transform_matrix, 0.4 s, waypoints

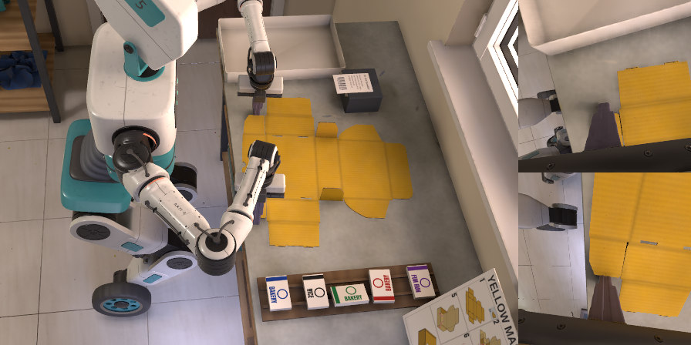R 361 -249 20, 0 -15 -99, 100 -6 0, 0. L 382 134 19, 1 16 -99, 100 -5 0, 0. Base. Camera 203 -1147 1613, 9 55 -83, 100 -5 7
right matrix: 0.055 0.998 -0.005 0.361 0.987 -0.055 -0.152 -0.249 -0.152 0.004 -0.988 0.020; gripper: 0.000
left matrix: 0.046 0.999 0.006 0.382 0.987 -0.047 0.157 0.134 0.157 -0.001 -0.988 0.019; gripper: 0.000
base: 0.000 0.000 0.000

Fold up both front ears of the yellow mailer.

right matrix: 0.050 0.999 0.000 0.363 0.992 -0.050 -0.119 -0.239 -0.119 0.006 -0.993 0.032
left matrix: 0.052 0.999 0.008 0.382 0.992 -0.053 0.116 0.123 0.117 0.001 -0.993 0.032
base: 0.000 0.000 0.001
